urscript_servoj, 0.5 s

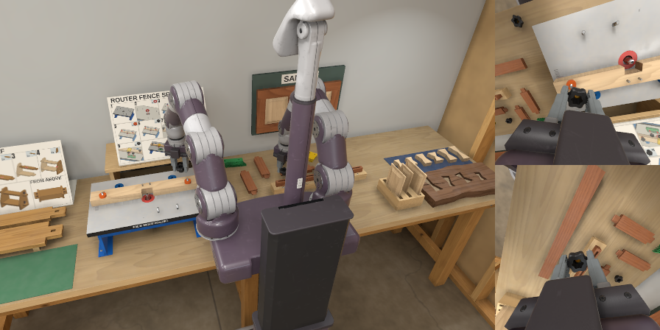R joints 0 27 35 90 -2 27 -127, 449 -189 193, 0 -1 -100, 78 63 -1, 35. L joints 9 27 19 93 1 42 146, 473 253 282, 0 -1 -100, 42 91 -1, 35. Torso joints 854. Base. Camera -721 325 1173, 77 -23 -60, -28 -96 1
servoj([-0.0068, 0.4734, 0.6193, 1.5654, -0.0299, 0.4780, -2.2165]) # right
rq_move(159) # right
servoj([0.1582, 0.4706, 0.3236, 1.6212, 0.0116, 0.7246, 2.5462]) # left
rq_move(159) # left
set_torso([0.854])
set_base([0.000, 0.000, 0.0000])

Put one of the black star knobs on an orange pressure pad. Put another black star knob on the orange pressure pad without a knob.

servoj([-0.2868, 0.5077, 0.5243, 1.4648, -0.0001, 0.6443, -2.4117]) # right
rq_move(185) # right
servoj([0.3918, 0.5875, 0.2825, 1.4717, -0.0034, 0.7882, 2.5796]) # left
rq_move(186) # left
set_base([0.000, 0.000, -0.0001])
